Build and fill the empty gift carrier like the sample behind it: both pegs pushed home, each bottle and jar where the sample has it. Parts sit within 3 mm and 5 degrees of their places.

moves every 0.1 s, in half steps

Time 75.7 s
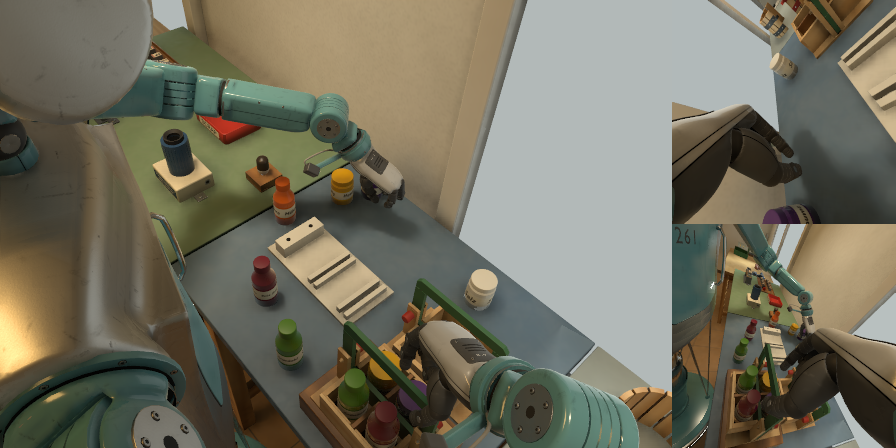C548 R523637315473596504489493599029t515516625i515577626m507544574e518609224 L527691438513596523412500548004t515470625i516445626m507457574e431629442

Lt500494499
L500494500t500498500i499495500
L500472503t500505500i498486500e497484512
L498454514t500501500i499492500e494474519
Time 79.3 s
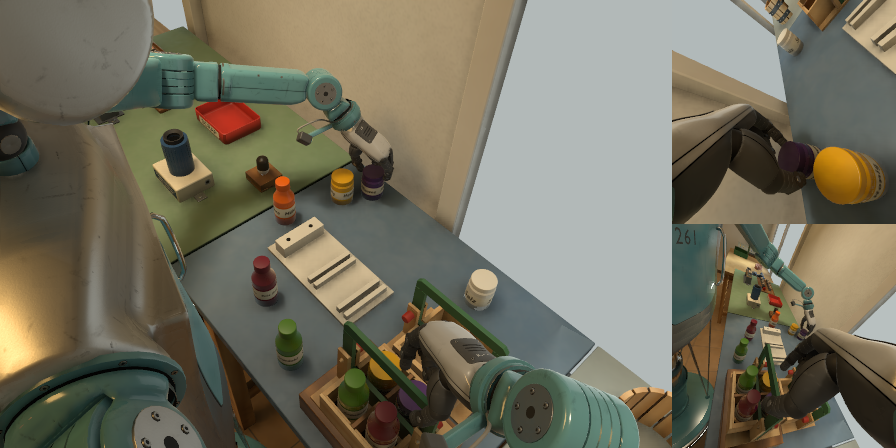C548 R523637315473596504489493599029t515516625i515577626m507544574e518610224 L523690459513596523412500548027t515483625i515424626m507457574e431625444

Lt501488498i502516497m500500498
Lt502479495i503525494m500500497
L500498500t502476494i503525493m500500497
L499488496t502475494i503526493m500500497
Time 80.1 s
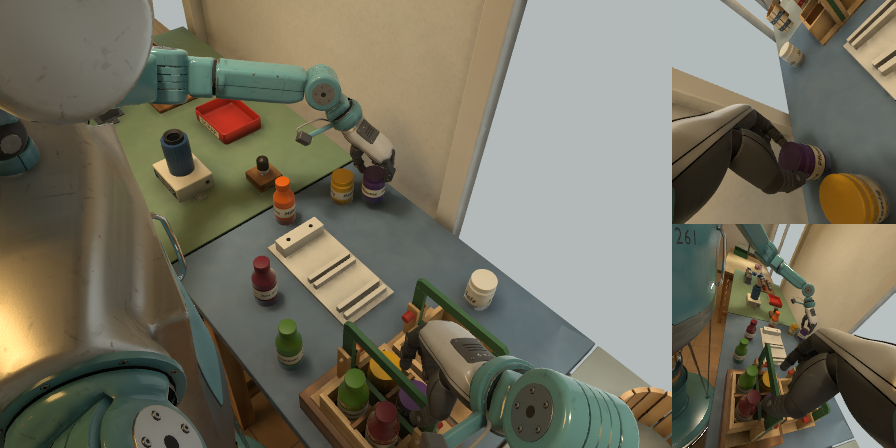C548 R523637315473596504489493599029t515516625i515577626m507544574e518610224 L523684450513596523413500549024t515482624i515427625m507457568e428624446

L500462400498504501500m500500497
L502462399498504501500e503496500
L502462399500504500500m500500497e510498497
L502462399500504500500e517504492
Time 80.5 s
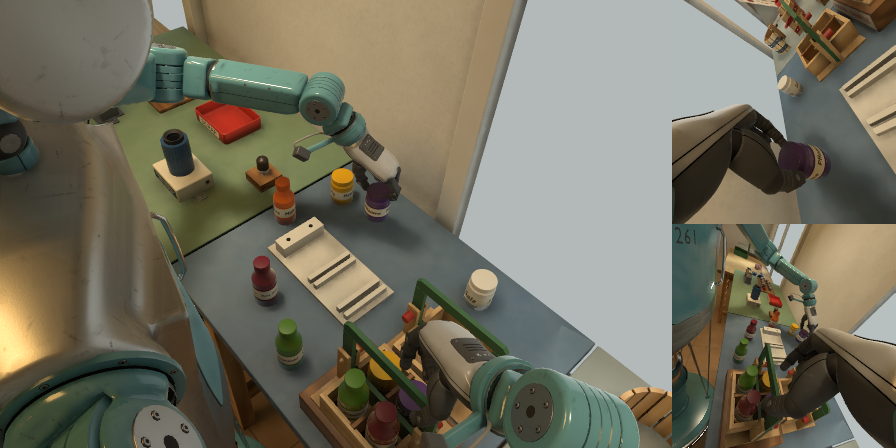C548 R523637315473596504489493599029t515516625i515577626m507544574e518609224 L524677431513596523414499551024t515481624i515427625m507457565e428623446

L501464397497504500500e523510488
L502464399497504500500t502475494m500499499e531510484
L502462399500504500500
L502462399500504500500
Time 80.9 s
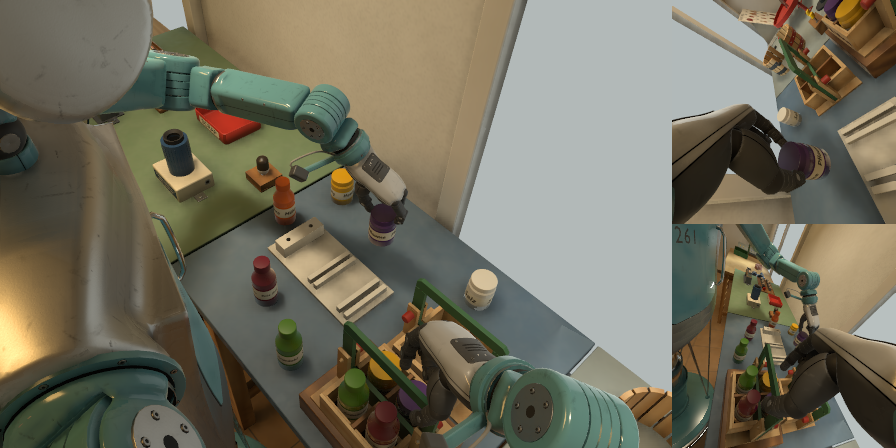C548 R523637315473596504489493599029t515516625i515577626m507544574e518609224 L524668407514597522416500554025t515481624i515427625m507456563e434626443

L502462399500504500500
L502462399500504500500
L502462399500504500500
L502462399498504501500
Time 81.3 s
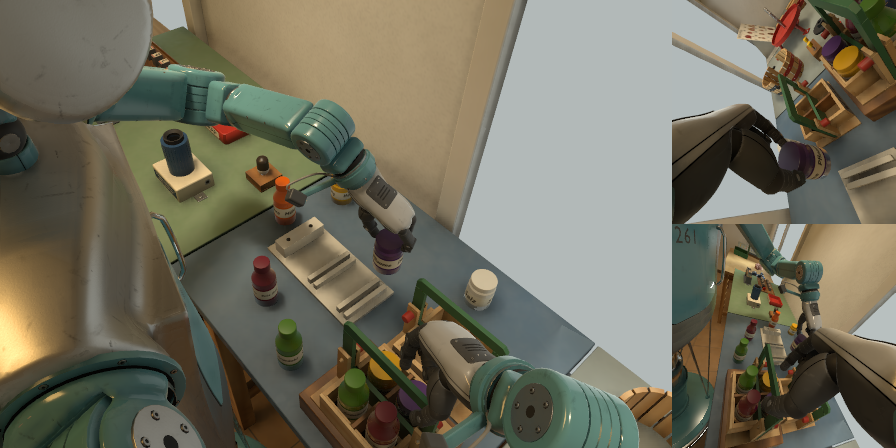C548 R523638315473596504489493599029t515516625i515577626m507544574e518609224 L524661388515596522417500556025t515481624i515427625m507456563e445628436

L502462399498506501500
L502462399
L501464402500504500500
L505472409500504500500
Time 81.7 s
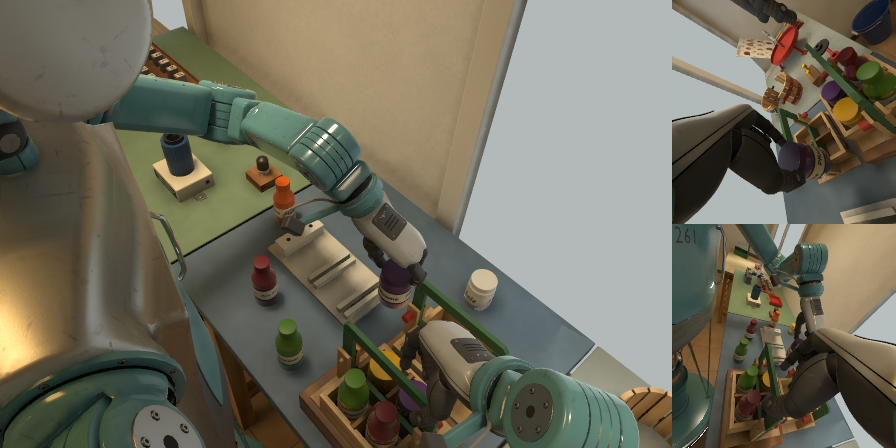C548 R523638315473596504489493599029t515516625i515577626m507544574e518609224 L525652363515597521419500559025t515481624i515427625m507456563e459628424

L508486424500504500500
L514506445499504498500
L520526467499504498500
L528550494
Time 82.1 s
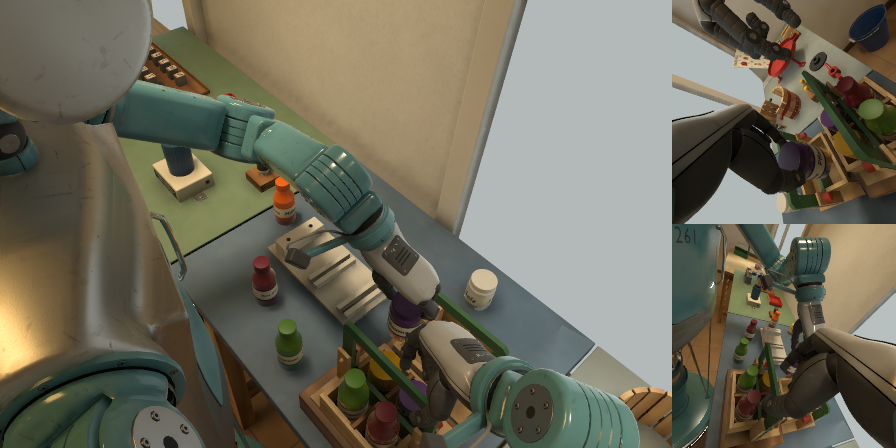C548 R523637315473596504489493599029t515516625i515577626m507544574e518609224 L528653351516597520421500561025t515481624i515427625m507456563e465629415

L534568512500502500500
L536578525500502500500e485516506
L534576529
L526560525500502500500
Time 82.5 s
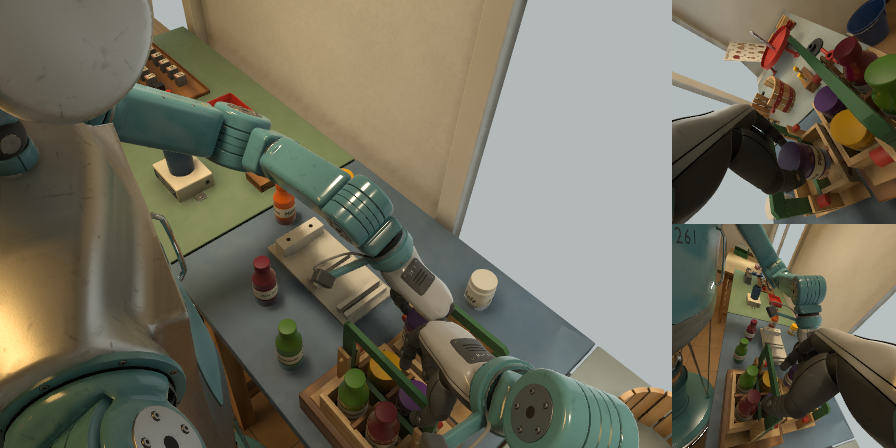C548 R523638315473596504489493599029t515516625i515577626m507544574e518610224 L535669355516597520421500562025t515481624i515427625m507456563e463632415

L518538517
L508516507
L501504502
hold
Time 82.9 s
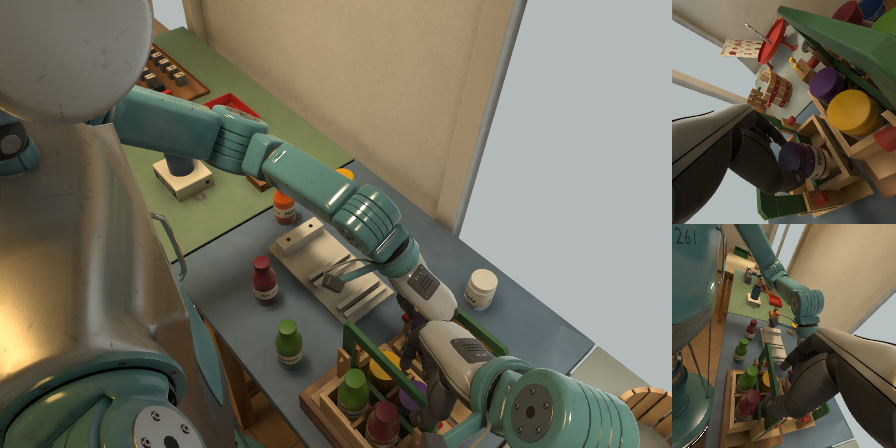C548 R523637315473596504489493599029t515516625i515577626m507544574e518610224 L537674357516597520422500562025t515481624i515427625m507456563e462633415

hold
L500502500
L503504500
L503508500
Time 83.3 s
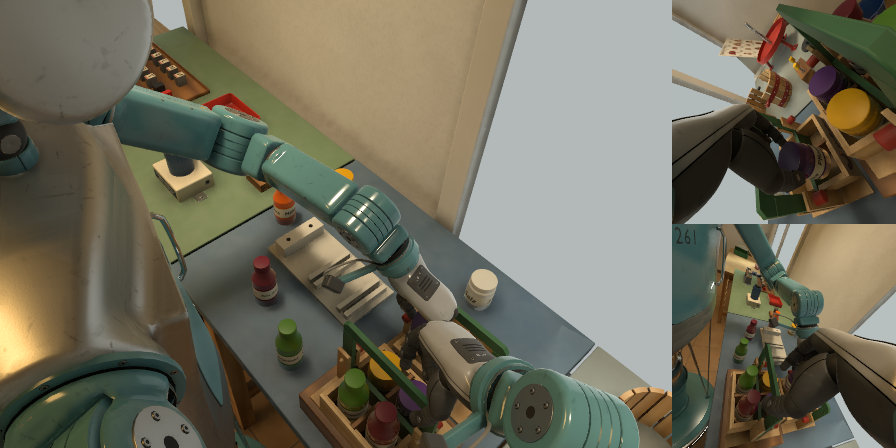C548 R523637315473596504489493599029t515516625i515577626m507544574e518610224 L538674357516597520422500562025t515481624i515427625m507456563e462634415

L503510500
L502514499
L502518499
L500524500
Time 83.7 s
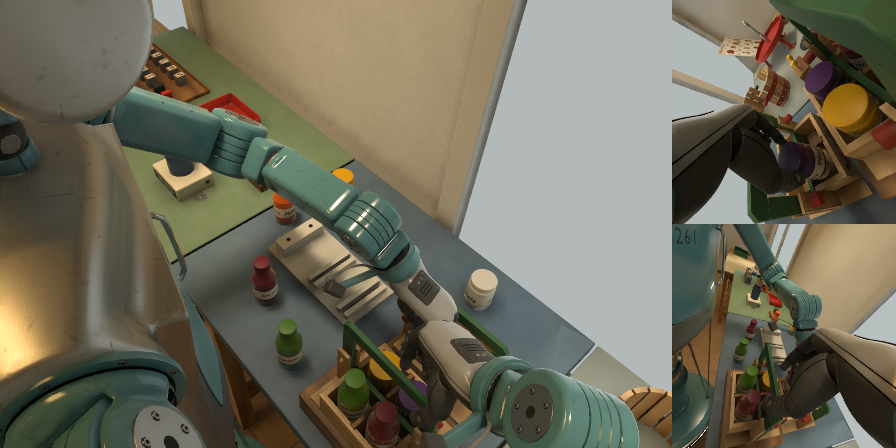C548 R523638315473596504489493599029t515516625i515577626m507544574e518610224 L538678357516597520422500562025t515481624i515427625m507456563e461635414

L500530500
L500536500
L500536500
L500528500
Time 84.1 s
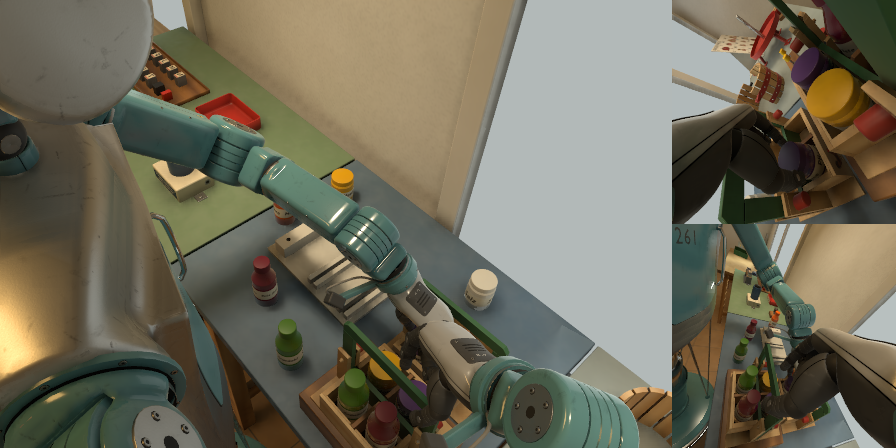C548 R523638315473596504489493599029t515516625i515577626m507544574e518610224 L538685357516597520422500562025t515481624i515427625m507456563e460637413

L499518498
L499512498
L500508500t501475494m500499500
hold
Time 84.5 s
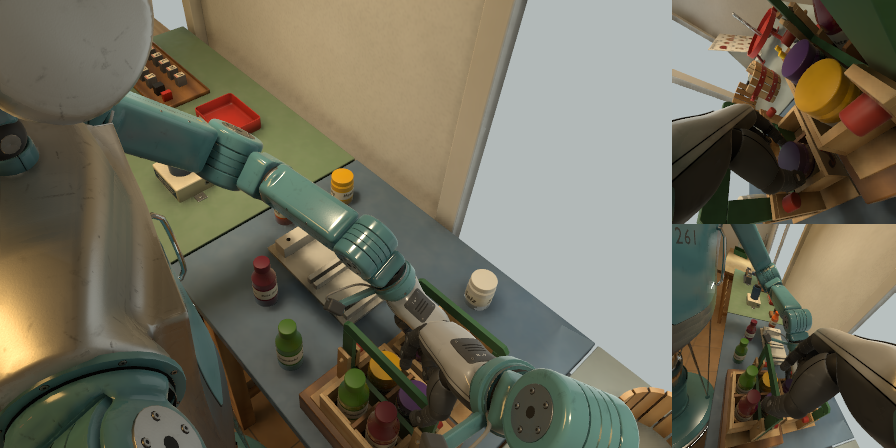C548 R523637315473596504489493599029t515516625i515577626m507544574e518610224 L538688357516597520422500562025t515481624i515427625m507456563e459638412

L500500500
L500500500
hold
hold
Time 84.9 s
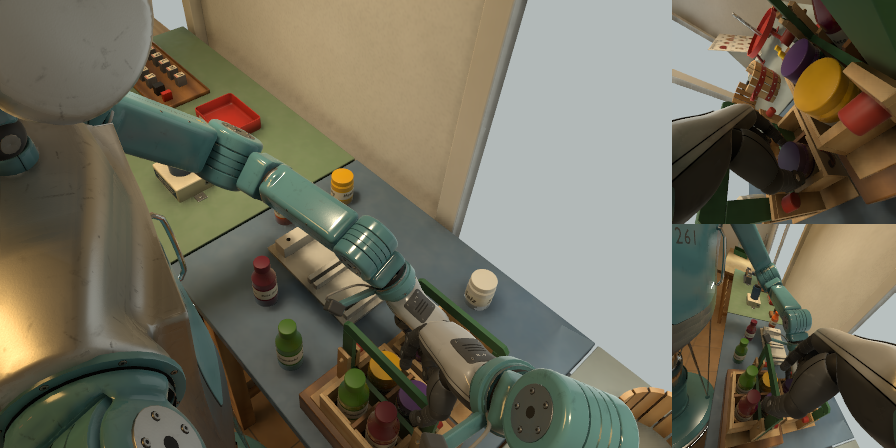C548 R523637315473596504489493599029t515516625i515577626m507544574e518610224 L538688357516597520422500562025t515481624i515427625m507455563e459638412

L500502500t501487498i502513498
Lt501500500i500501500
Lt500501500i500499500
Lt500501500i500499500
Lt500501500i500498500
L500500500t500502500i500498500
Lt500505500i500494500m500501504
Lt501504500m500500506
